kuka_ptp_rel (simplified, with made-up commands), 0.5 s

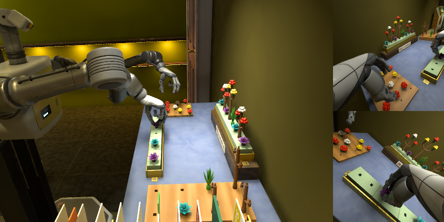R joints 103 31 -105 119 51 -69 116, 572 77 73, 0 -1 -100, 99 14 0, 14, tips 16 33 134, 26 61 135, 7 66 135, -11 46 62. L joints 29 69 -14 103 96 -64 9, 632 378 111, -9 -42 -90, -91 40 -9, 62, tips 12 -12 134, 25 -89 136, 7 -90 135, -11 -44 71. Torso joints 628. Base. Camera 640 -918 586, -2 91 -42, 100 0 -5

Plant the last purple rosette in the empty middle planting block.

R: PTP_REL {A1 0.00, A2 0.00, A3 0.00, A4 0.09, A5 -0.06, A6 -0.07, A7 0.08}
R: GRIP(32.1)
R: SET_thumb({thumb_x -2.3, thumb_y -17.8, thumb_z 1.8})
R: SET_index({index_x 0.8, index_y 15.6, index_z 0.7})
R: SET_middle({middle_x -0.1, middle_y 14.1, middle_z 1.4})
R: SET_ring({ring_x 0.0, ring_y -0.9, ring_z 3.0})
L: PTP_REL {A1 -0.10, A2 0.05, A3 0.06, A4 0.11, A5 0.00, A6 0.05, A7 0.03}
L: GRIP(61.9)
